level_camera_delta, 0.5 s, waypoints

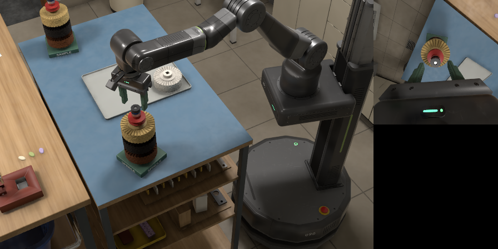R -180 1153 1138, 0 100 0, -89 0 45, 60. Base. Camera 1428, -1 74 67, 100 2 0

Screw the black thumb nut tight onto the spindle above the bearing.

R558447532500500501500 B500500500
